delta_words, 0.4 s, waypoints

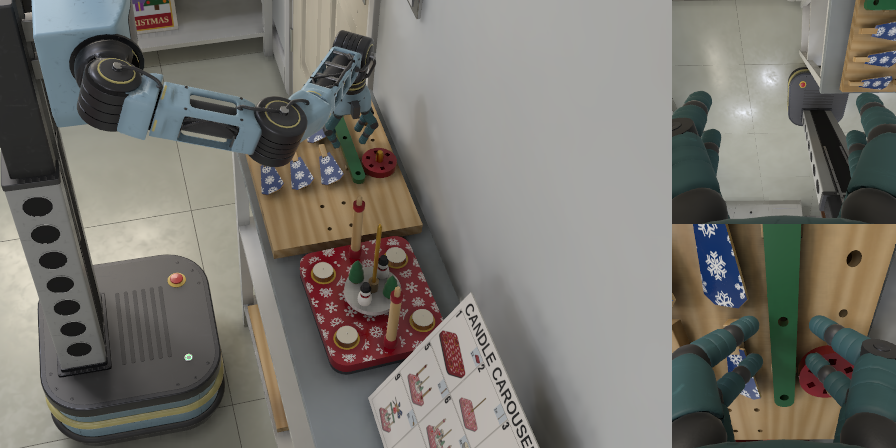R 76 1406 1451, 0 100 0, 97 0 25, 39, tips 19 -27 131, 19 28 131, -19 27 131, -19 -27 131. L -113 1156 1724, 0 100 0, 23 0 -97, 112, tips 19 66 131, 19 -66 131, -19 -66 131, -19 66 131. Base. Camera 1475, 3 76 65, 100 -4 0

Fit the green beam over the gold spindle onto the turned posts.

R down 24 tipaway 0 close 10t500504500i500495499m500496499r500505499 L right 0 B500500500
